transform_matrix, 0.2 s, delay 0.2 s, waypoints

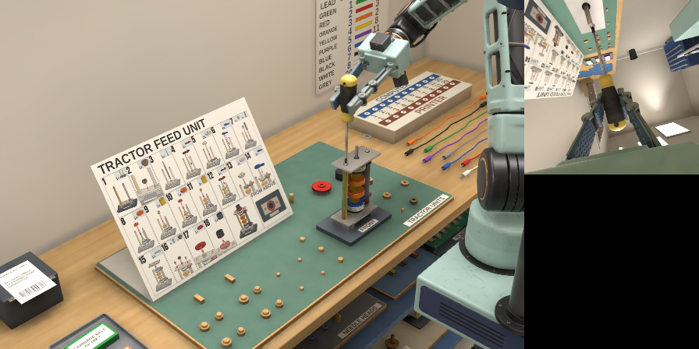R 419 -38 1141, -8 93 -35, -100 -8 1, 30. Base. Camera -379 981 1748, 62 -59 -52, -71 -70 -4
matrix: 0.022 -0.997 -0.080 0.419 -0.348 -0.082 0.934 -0.038 -0.937 0.007 -0.348 1.141; gripper: 0.030
base: 0.000 0.000 0.000

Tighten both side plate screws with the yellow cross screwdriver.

matrix: 0.003 -0.999 -0.050 0.419 -0.346 -0.048 0.937 -0.039 -0.938 0.014 -0.346 1.137; gripper: 0.000
